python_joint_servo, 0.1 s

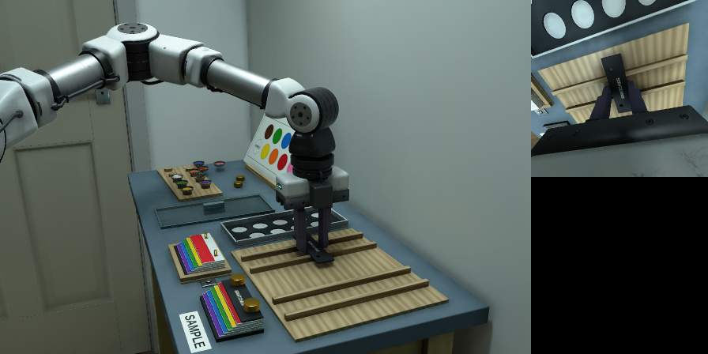R joints -49 104 102 103 79 76 -143, 747 -8 29, 1 0 -100, 100 4 1, 29. Torso joints 571. Base. Camera 460 -749 407, 26 91 -31, 96 -28 -2
arm.servo_j([-0.853, 1.820, 1.775, 1.792, 1.373, 1.320, -2.500])
arm.gripper.move(0.029)
torso.move(0.571)
base.move(0.000, 0.000, 0.000)

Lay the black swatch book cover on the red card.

arm.servo_j([-0.861, 1.833, 1.757, 1.797, 1.358, 1.333, -2.481])
arm.gripper.move(0.021)
